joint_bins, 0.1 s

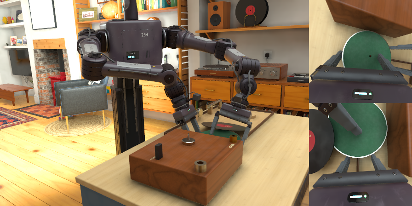R joints 73 12 -94 86 -59 -32 -59, 512 82 793, 36 24 -90, 55 -84 0, 66. L joints 74 33 -84 58 -65 15 -120, 621 158 809, 8 -47 -88, -81 -54 22, 110. Torso joints 685. Base. Camera 1414 -478 1202, -89 38 -24, 41 91 -5

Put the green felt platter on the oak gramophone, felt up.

129 126 127 126 127 126 129 152 128 129 128 127 128 129 127 255 128 128 128 128
